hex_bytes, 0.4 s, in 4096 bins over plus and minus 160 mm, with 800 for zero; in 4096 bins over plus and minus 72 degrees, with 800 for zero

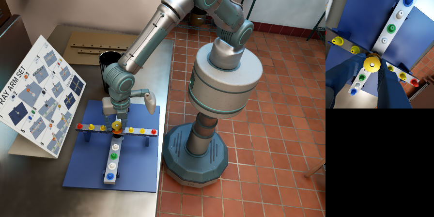R -86 771 551, 0 100 0, 98 0 22, 36. Base. Camera 1777, 7 76 64, 100 -10 0

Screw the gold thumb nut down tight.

7617B4803801804D14BDA800800800
